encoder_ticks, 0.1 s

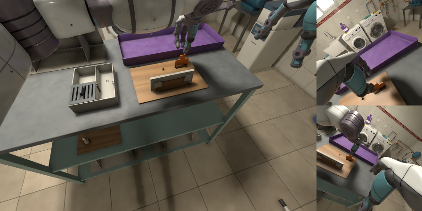R joints 58 125 -18 135 94 -43 43, 537 -413 240, 0 0 -100, 100 0 0, 119, tips 21 -14 152, 30 130 154, 6 130 155. L joints 128 4 -90 86 55 -88 88, 790 -236 111, 0 0 -100, -100 -9 0, 28, tips 21 -34 153, 30 -82 154, 5 -82 155. Torso joints 288. Base. Camera 247 -15 448, 58 -11 -81, -19 -98 0
2703,3470,1846,3585,3113,1564,2533,119,21,-14,152,30,130,154,6,130,155,3502,2092,1023,3024,2677,1041,3046,28,21,-34,153,30,-82,154,5,-82,155,288,0,0,2048

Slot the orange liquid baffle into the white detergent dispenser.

2705,3470,1844,3585,3114,1564,2532,119,21,-14,152,30,130,154,6,130,155,3495,2088,1017,3023,2664,1042,3057,28,21,-34,153,29,-83,154,5,-82,155,288,0,0,2048
